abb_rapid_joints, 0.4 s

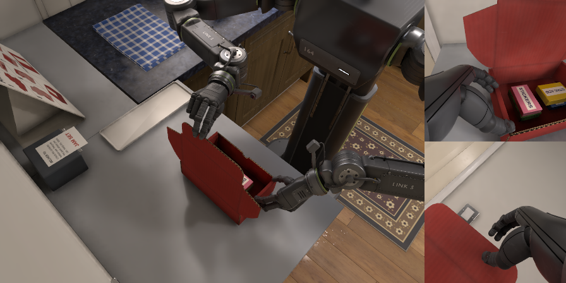R joints 78 42 -81 121 -5 -59 84, 586 -33 256, 77 27 -57, 54 20 82, 26, tips 13 20 104, 20 58 105, 5 59 105, -8 34 56, -18 33 50. L joints 68 62 -83 122 47 -39 96, 497 112 74, 1 -68 -74, -99 -9 6, 59, tips 14 -3 104, 20 -75 105, 5 -74 105, -8 -34 55, -18 -33 50. Torso joints 749. Base. Camera 886 275 841, -42 -39 -82, -70 71 2
T_ROB_R: MoveAbsJ [78.4,41.5,-80.6,121.1,-5.5,-58.6,84.1], vmax, fine, tool0;
T_ROB_R: g_MoveTo 26.0;
T_ROB_R: Set_thumb [12.5,19.9,104.2];
T_ROB_R: Set_index [19.8,58.3,105.3];
T_ROB_R: Set_middle [5.5,58.6,105.0];
T_ROB_R: Set_ring [-8.4,33.7,55.9];
T_ROB_R: Set_little [-18.0,32.9,50.5];
T_ROB_L: MoveAbsJ [67.9,62.0,-83.4,122.2,46.9,-38.6,95.7], vmax, fine, tool0;
T_ROB_L: g_MoveTo 58.6;
T_ROB_L: Set_thumb [13.6,-3.2,104.3];
T_ROB_L: Set_index [19.8,-74.6,105.1];
T_ROB_L: Set_middle [5.5,-74.3,105.2];
T_ROB_L: Set_ring [-8.2,-33.5,55.2];
T_ROB_L: Set_little [-18.1,-32.6,49.9];
Set_torso [748.6];
Set_base [0.0,0.0,0.0];

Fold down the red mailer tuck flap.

T_ROB_R: MoveAbsJ [77.0,41.4,-80.8,120.5,-7.2,-58.0,84.6], vmax, fine, tool0;
T_ROB_R: g_MoveTo 22.2;
T_ROB_R: Set_thumb [12.5,22.9,104.2];
T_ROB_R: Set_index [19.8,55.3,105.3];
T_ROB_R: Set_middle [5.5,56.6,105.0];
T_ROB_R: Set_ring [-8.2,33.7,56.2];
T_ROB_R: Set_little [-17.0,32.9,50.0];
T_ROB_L: MoveAbsJ [67.6,61.5,-83.8,121.7,46.5,-38.6,95.6], vmax, fine, tool0;
T_ROB_L: g_MoveTo 43.6;
T_ROB_L: Set_thumb [5.5,-7.3,104.3];
T_ROB_L: Set_index [17.7,-72.9,105.3];
T_ROB_L: Set_middle [5.5,-74.9,105.7];
T_ROB_L: Set_ring [-8.2,-33.5,55.3];
T_ROB_L: Set_little [-17.9,-32.7,50.0];
